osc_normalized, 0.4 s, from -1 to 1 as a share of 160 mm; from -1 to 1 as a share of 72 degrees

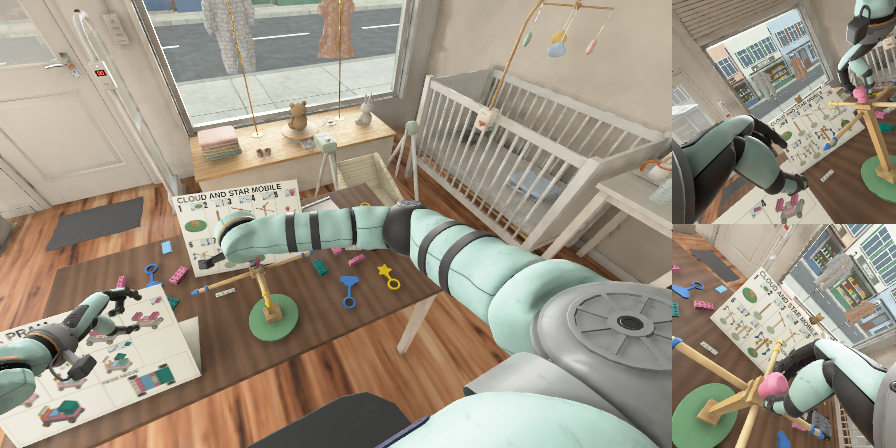R 515 -17 325, 0 1 -100, 98 -17 -1, 25, tips 11 16 104, 20 54 106, 5 54 106. L 449 220 361, 23 -37 -90, -92 21 -32, 28, tips 12 -11 105, 13 -67 105, 5 -37 62. Base. Head -25 46. Camera 67 -32 859, 63 -29 -72, -42 -91 0

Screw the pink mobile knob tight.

[-0.006, -0.005, -0.001, 0.000, 0.002, -0.364, 0.74, 0.007, 0.006, 0.000, 0.000, 0.000, 0.000, 0.000, 0.000, 0.000, 0.000, 0.002, 0.000, 0.000, 0.000, 0.000, 0.29, 0.000, 0.000, 0.000, 0.000, 0.000, 0.000, 0.000, 0.000, 0.000, 0.000, 0.000, 0.000, 0.000, 0.000]
